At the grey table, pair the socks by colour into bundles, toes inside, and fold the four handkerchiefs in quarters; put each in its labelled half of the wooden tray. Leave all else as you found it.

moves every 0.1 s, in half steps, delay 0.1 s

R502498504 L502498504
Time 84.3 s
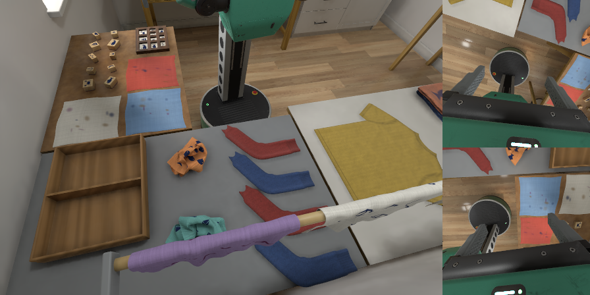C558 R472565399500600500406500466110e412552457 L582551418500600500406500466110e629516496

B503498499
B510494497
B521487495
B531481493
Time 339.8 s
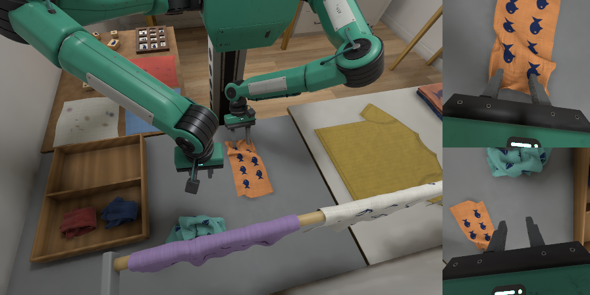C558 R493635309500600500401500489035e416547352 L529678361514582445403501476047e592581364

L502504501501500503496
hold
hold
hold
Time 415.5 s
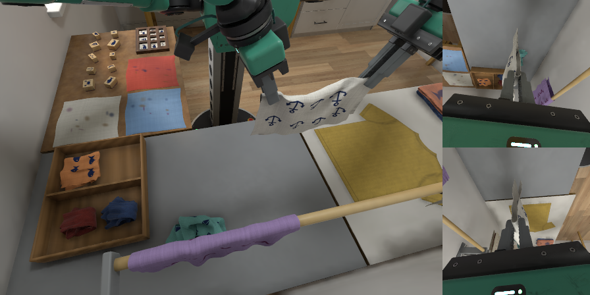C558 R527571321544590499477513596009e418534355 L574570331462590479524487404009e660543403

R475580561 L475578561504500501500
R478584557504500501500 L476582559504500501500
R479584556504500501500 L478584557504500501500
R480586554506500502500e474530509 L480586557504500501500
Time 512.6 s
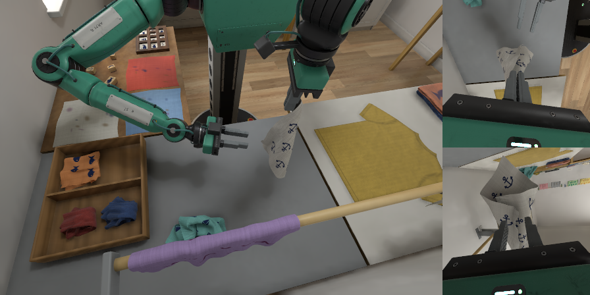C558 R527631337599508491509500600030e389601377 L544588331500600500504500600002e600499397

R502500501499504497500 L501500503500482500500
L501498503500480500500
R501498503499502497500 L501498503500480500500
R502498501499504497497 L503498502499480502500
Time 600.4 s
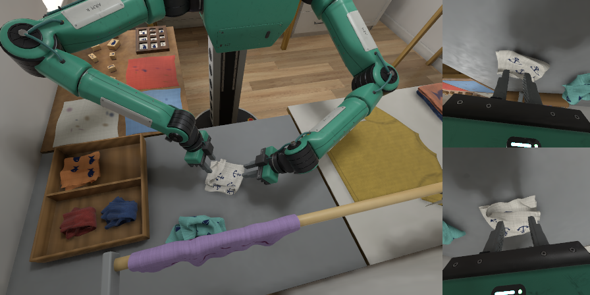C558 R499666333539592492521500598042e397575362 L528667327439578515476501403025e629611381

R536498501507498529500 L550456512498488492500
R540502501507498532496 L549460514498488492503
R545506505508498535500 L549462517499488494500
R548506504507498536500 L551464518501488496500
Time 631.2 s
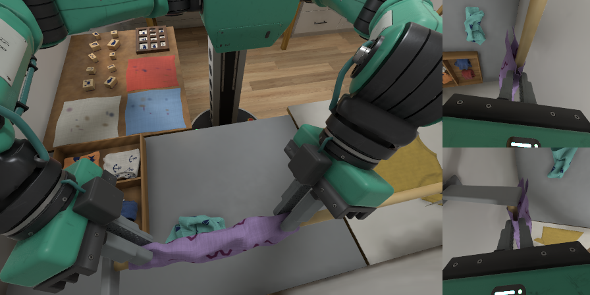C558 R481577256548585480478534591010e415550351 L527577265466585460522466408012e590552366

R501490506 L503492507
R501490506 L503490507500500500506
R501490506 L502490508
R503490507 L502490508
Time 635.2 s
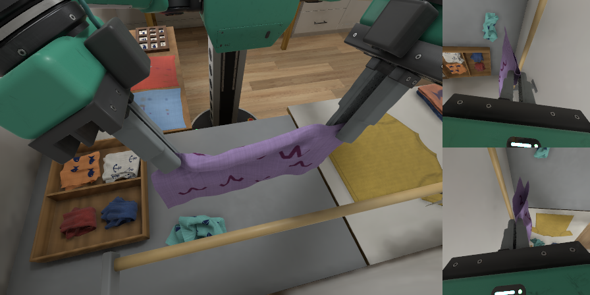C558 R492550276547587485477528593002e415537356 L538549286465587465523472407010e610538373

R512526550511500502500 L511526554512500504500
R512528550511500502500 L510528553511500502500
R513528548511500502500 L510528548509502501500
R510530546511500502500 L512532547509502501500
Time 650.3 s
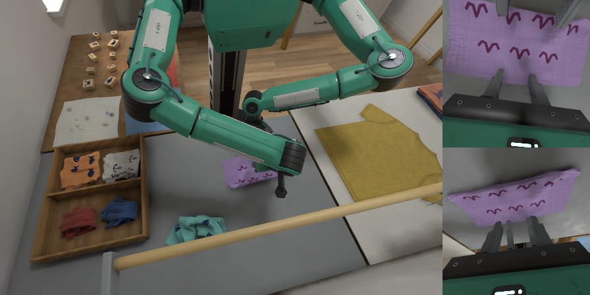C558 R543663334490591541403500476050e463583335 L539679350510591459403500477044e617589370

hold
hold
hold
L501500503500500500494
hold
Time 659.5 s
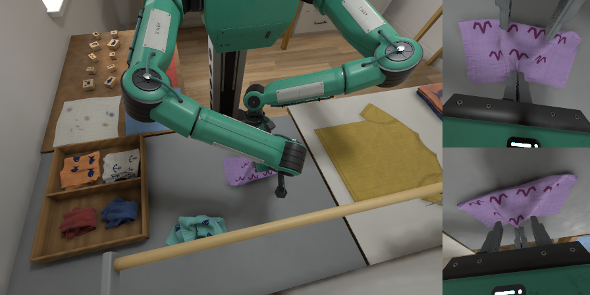C558 R543663334490591541403500476050e463583335 L539672350510591459403500476002e618584370

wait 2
R498510506500500500512
R496522512500500500519
R496528517
R497528515
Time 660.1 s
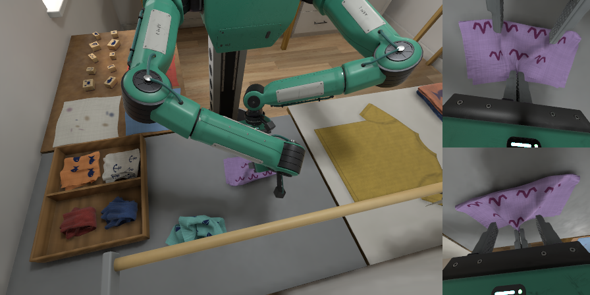C558 R543665335490590541403500477069e463584336 L539672350510591459403500476002e618584370

R498528513
R499528512
R498528511
R496528509
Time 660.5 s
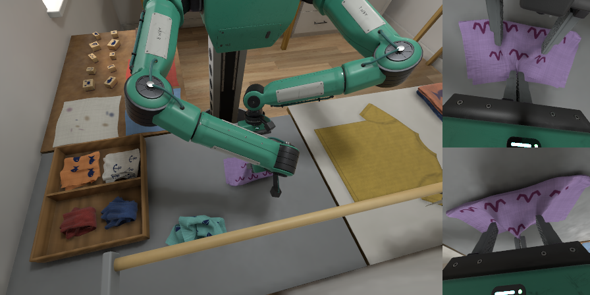C558 R542671338490590541403500476069e463588336 L539672350510591459403500476002e618584370

R498530506
R501528503
R501516503
hold
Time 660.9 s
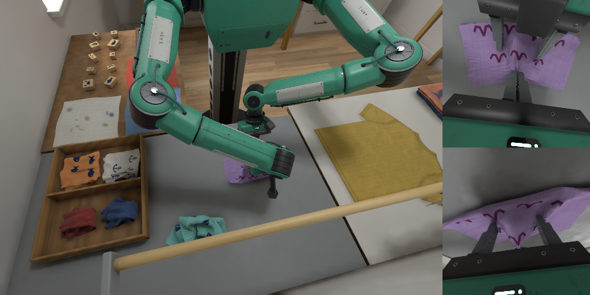C558 R542678339490590541403500477069e463592337 L539672350510591459403500476002e618584370

hold
hold
R499504502499500502494
hold
R498504503
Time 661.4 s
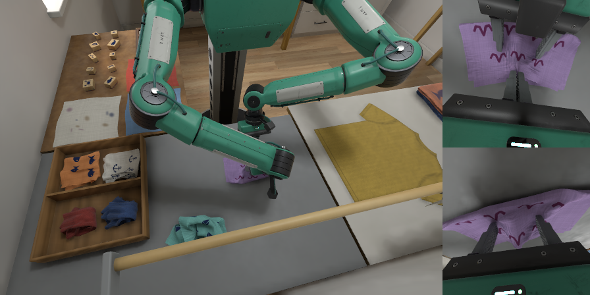C558 R542679339490591541403500477064e463592337 L539672350510591459403500476002e618584370

hold
R496502502502500501494
hold
R498502503499500502500
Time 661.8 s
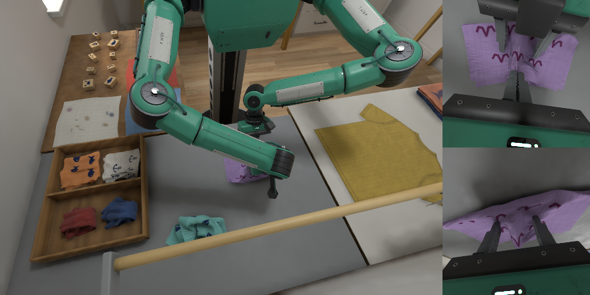C558 R542679339490590542403500477057e463592337 L539672350510591459403500476002e618584370

hold
R498502503499500502493
hold
hold
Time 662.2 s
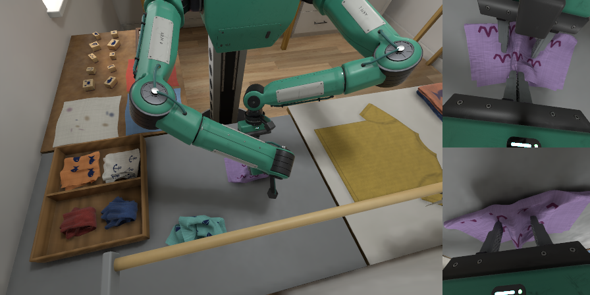C558 R542679339490591541403500477050e463592337 L539672350510591459403500476002e618584370

hold
R498502503500500500494
hold
hold
hold
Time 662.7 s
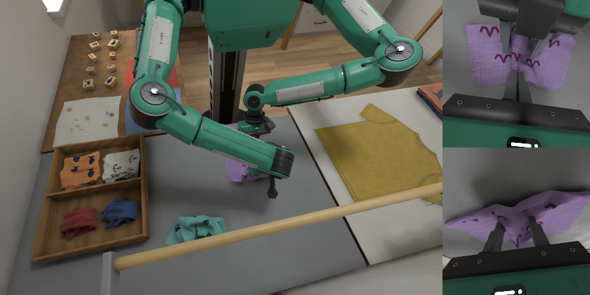C558 R542679339491591541403501477044e463592337 L539672350510591459403500476002e618584370

R498502503501500503494
hold
R498502503
hold
R498502503500500500493
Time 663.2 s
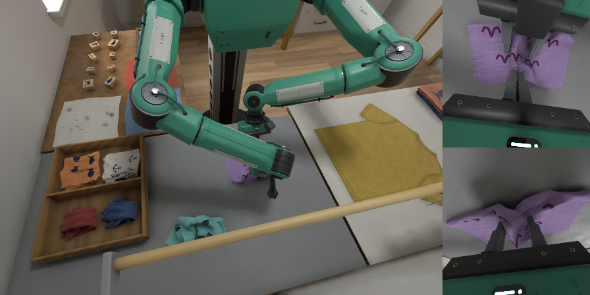C558 R542679339490590541403500477038e463592337 L539672350510591459403500476002e618584370

hold
hold
hold
R498502503499500502494
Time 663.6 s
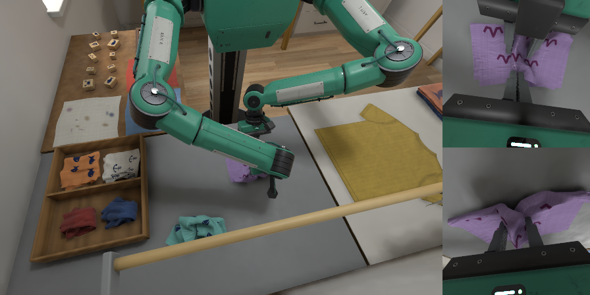C558 R542679339490590542403500477032e463592337 L539672350510591459403500476002e618584370

hold
hold
hold
R498502503500500500493
hold
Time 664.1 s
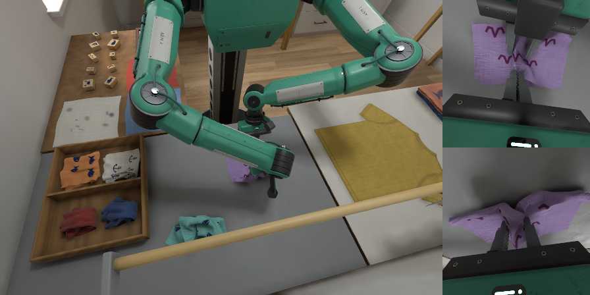C558 R542679339490591541403500477026e463592337 L539672350510591459403500476002e618584370

R498500503
hold
R498500503500500500494
hold
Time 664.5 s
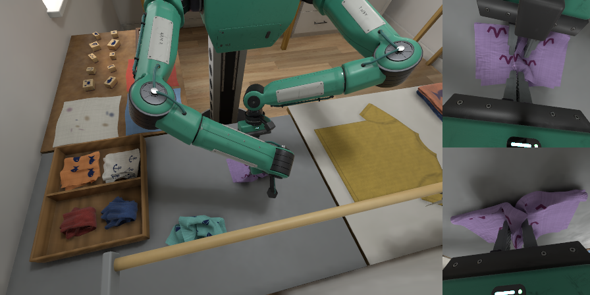C558 R542679340490591541403500477013e463592337 L539672350510591459403500476002e618584370

R498500503
hold
R498500503501500503496
hold
R501500503500500500497
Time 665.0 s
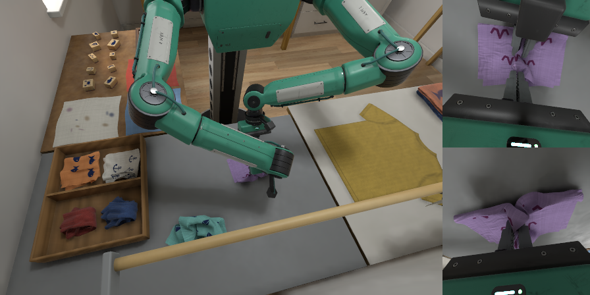C558 R542679340490591541403500477009e463592337 L539672350510591459403500476002e618584370

hold
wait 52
R499498502
hold
hold
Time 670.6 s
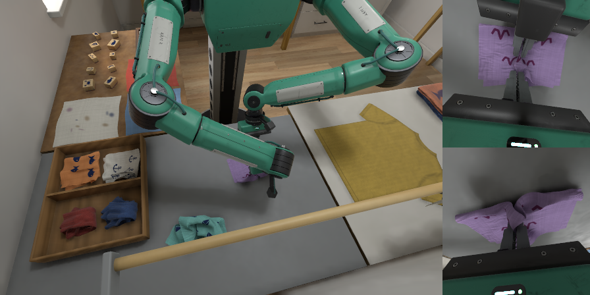C558 R542678340490590542403500477003e463592337 L539672350510591459403500476002e618584370

hold
L501496503500500500524
L499494504
hold
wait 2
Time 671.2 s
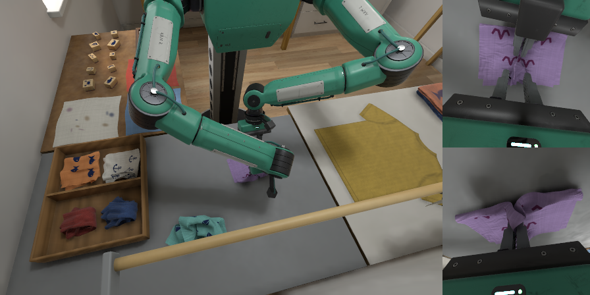C558 R542678340490590542403500477003e463592337 L539671350510591459403500476026e618584370

R501496503 L498486511
R501494503 L498474518
R501490503 L498470520
R501488503 L497474522
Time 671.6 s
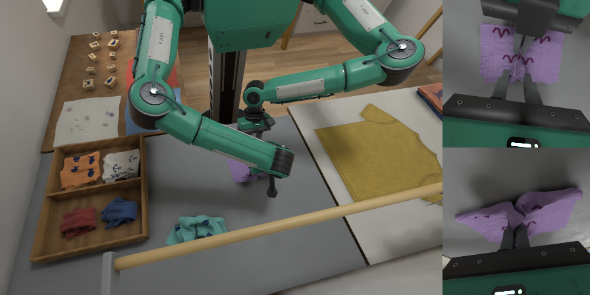C558 R542678340490590542403500477003e463592337 L539668352510591459403500476026e618583369

R501484503 L500476522
R499480502 L501476523
R502472501 L505476525
R502468501 L511478527
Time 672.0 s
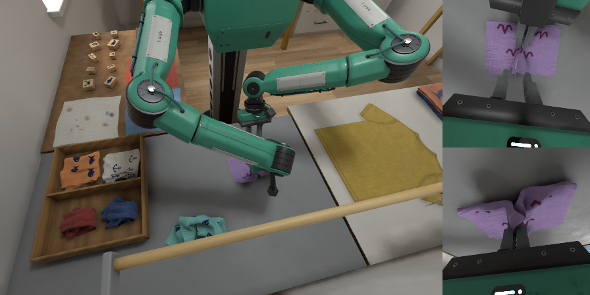C558 R541675340490590541403500477003e462590336 L539663356510591459403500476026e618580369

R501466503e499478497 L516480526
R501466503 L517482524
R502466501 L519482522502498501500
R501466503 L521482522502496501500
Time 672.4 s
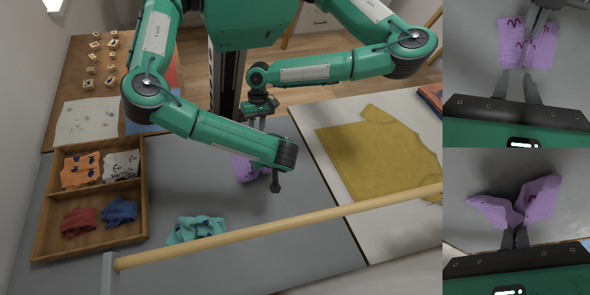C558 R542668340490591541403500477003e461585336 L541658362510591459403500476026e621577370

R499466502 L524482519502494501500
R499468502 L526484518504492501500
R501468503 L528486516506492502500
R501468503 L526488515504492501500
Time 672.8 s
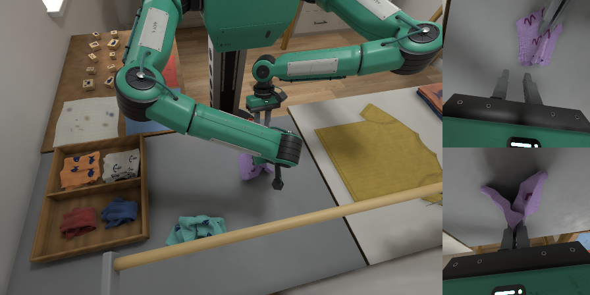C558 R542661340490590541403500477003e460582335 L546655366511592462404500472026e626575372

R502466501 L524490514504492501500
R499466502 L524492514504492501500
R498466503 L524494511504492501500
R497466501 L524494511503492499500
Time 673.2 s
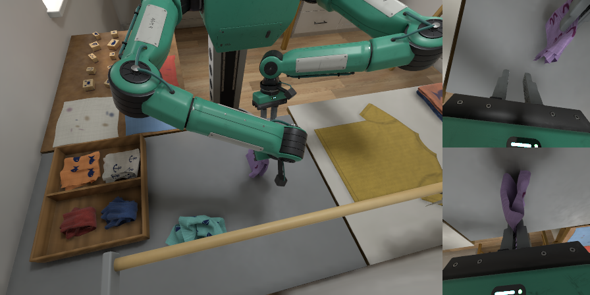C558 R542655340490591541403500477003e459578335 L551653369512593466406500467026e632574375

R496466499 L522494510502492501500
R494468501 L520496509502492501500
R498480503 L513498506502494501500
hold
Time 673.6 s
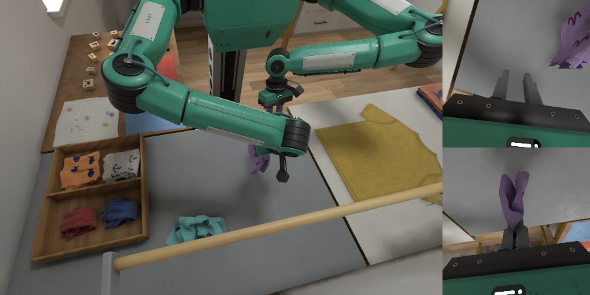C558 R541647340490590541403500477003e457575335 L557652371513594469408500460026e637573377

hold
hold
hold
hold
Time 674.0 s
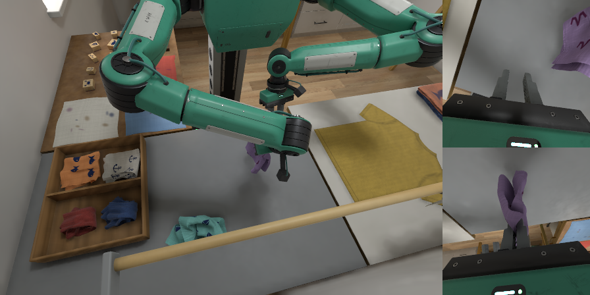C558 R541646340490590541403500477003e457575335 L558652371513594469409499459026e638574378

hold
hold
hold
hold
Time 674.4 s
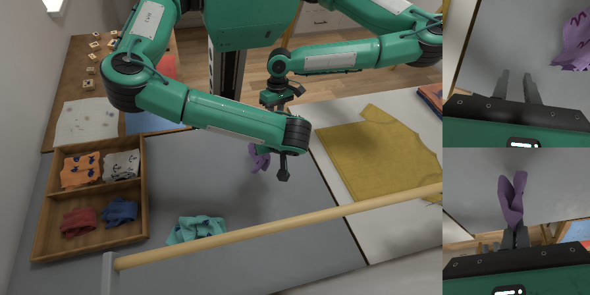C558 R541646340490590541403500477003e457575335 L557652371513594469409499459026e637574378

L499498502
hold
hold
L499500502
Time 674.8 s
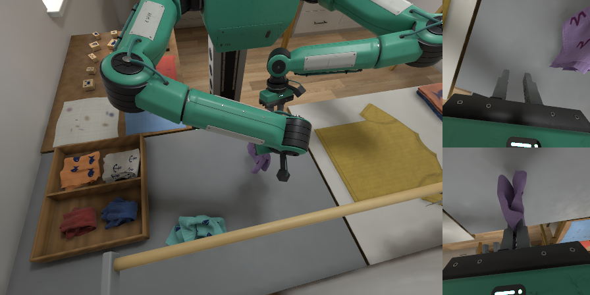C558 R541646340490590541403500477003e457575335 L557652371513594469409499459026e637574378

hold
hold
hold
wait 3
R472486502500506500500e472486502
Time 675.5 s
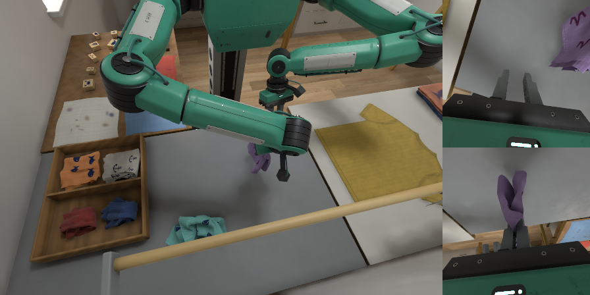C558 R541646340490590541403500477003e457575335 L557652371513594469409499459026e637574378

R443472502500514500500
R432468504500516500500
R434472504500516500500
R438478501500518500500
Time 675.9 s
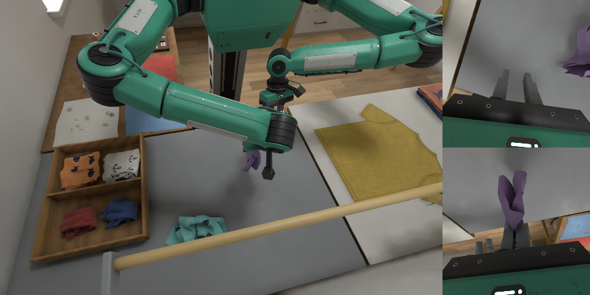C558 R531642340493591542401500485003e445571337 L557652371513594469409499459026e637574378

R438484501500520500500
R438488501500522500500
R440488500500524500500e432492528
R442488499500526500500e435488531
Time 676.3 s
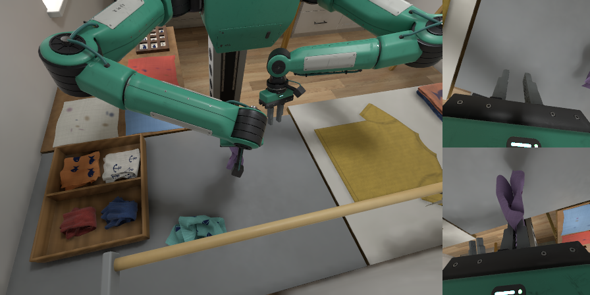C558 R517638339500591542400500500003e429569342 L557652371513594469409499459026e637574378

R442490499502528501500
R442492499502530501500
R444490500500530500500
R444492500500532500500 L501498503
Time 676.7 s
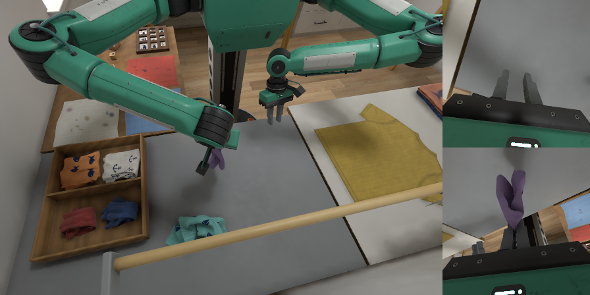C558 R505636338508590542402500519003e413568349 L557652371513594469409500459026e637574378

R444492500500532500500
R445492499499532502500
R445492499499532502500
R445494499500534500500e452496549
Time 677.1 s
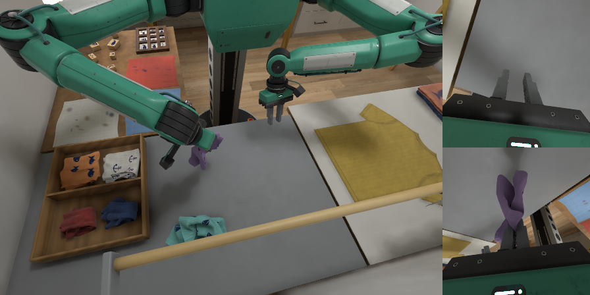C558 R491635337519591538411500545003e399568360 L557652371513594469409500459026e637574378

R447496500500534500500
R445494499500534500500
R447496500500534500500
R447496500500532500500
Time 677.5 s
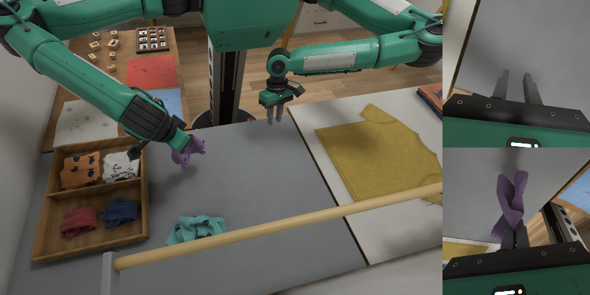C558 R478634336528591532426500567003e387568372 L557652371513594469409500459026e637574378

R447496500500532500500
R448496498500532500500
R448498498499532502500
R447498500501530503500
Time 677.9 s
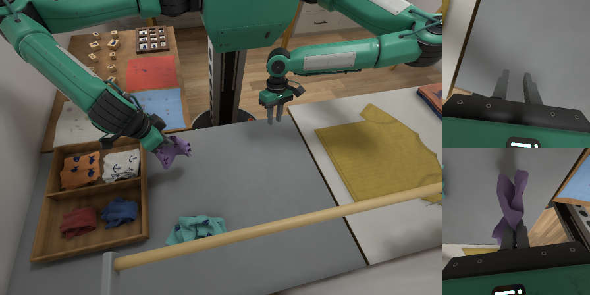C558 R466633335535590524445500583003e379570385 L557652371513594469409500459026e638574378

R448498501500530500500
R450498499500532500500
R450498499500530500500
R448498498500530500500
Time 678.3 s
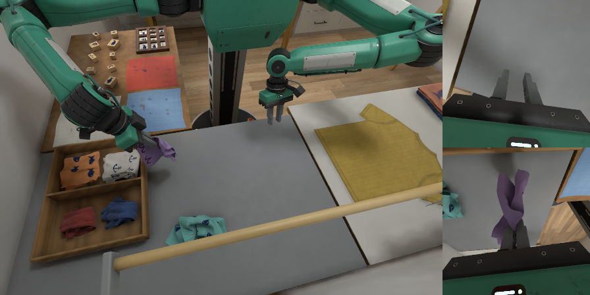C558 R454633334540591515467500594003e373572397 L557652371513594469409500459026e638574378

R448498498499530502500
R450498499499530502500
R451498500500532500500
R450498499500532500500
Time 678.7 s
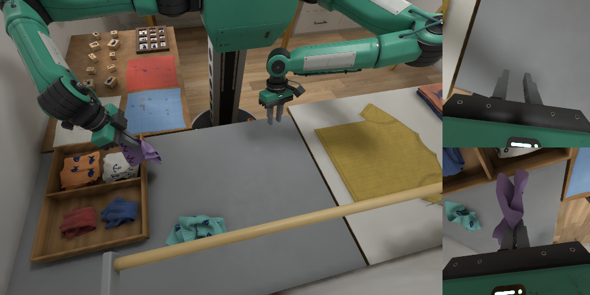C558 R444634333541591506486500599003e369573409 L557652371513594469409500459026e638574378

R450498499499530502500
R450498499499530502500
R450496499500530500500
R448496501500530500500
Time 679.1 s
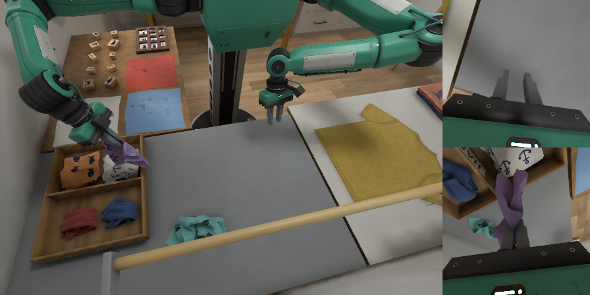C558 R431634332541591494514500599003e367574419 L557652371513594469409500459026e638574378

R448498501500532500500e498512538
R451498500500532500500e498514535
R452498499499530502500
R450498499499530502500
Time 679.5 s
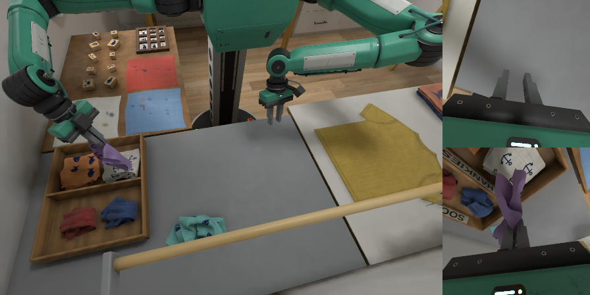C558 R419633331539591485537499593003e366576428 L557652371513594469409500459026e638574378

R448498501500532500500
R449498504500532500500
R450498502499532502500
R450500502499534502500e501506527
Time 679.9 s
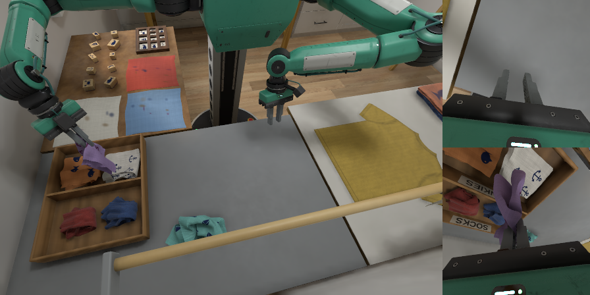C558 R407634330534591476558500581003e365577435 L557652371513594469409500459026e638574378

R449502504500536500500e501506527
R448502505500534500500e501504523
R448504505499534502500e502506521
R451504505499534502500e502504518
